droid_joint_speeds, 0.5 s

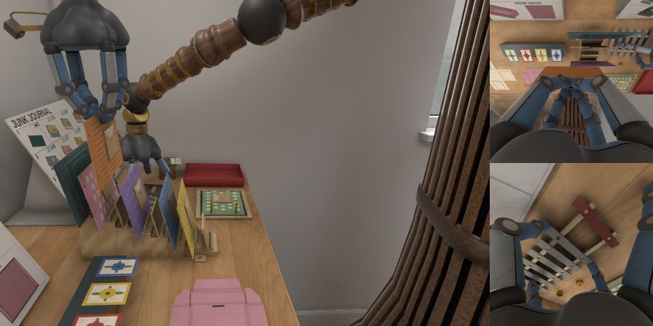R joints -39 69 112 53 95 60 -34, 781 -86 22, 0 0 -100, -97 -25 0, 116, tips 0 -68 179, 141 0 161, 0 68 179, -140 0 163. L joints 45 104 -115 101 -73 66 19, 668 261 321, -10 -3 -99, 88 -47 -7, 2, tips 0 11 177, 11 1 178, 0 -10 178, -10 0 178. Torso joints 509. Base. Camera 317 799 434, 15 -94 -30, -98 -18 6

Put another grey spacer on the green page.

[-0.05, 0.05, 0.01, 0.13, 0.01, 0.03, -0.06, 0.48, 0.000, -0.003, 0.000, 0.004, 0.000, -0.001, 0.000, 0.007, 0.001, 0.007, 0.000, 0.003, 0.00, 0.00, 0.00, 0.00, 0.00, 0.00, 0.00, 1.00, 0.000, 0.000, 0.002, 0.000, 0.000, 0.000, 0.000, 0.002, -0.002, 0.000, 0.000, 0.000, 0.000, 0.000, 0.000, 0.000]
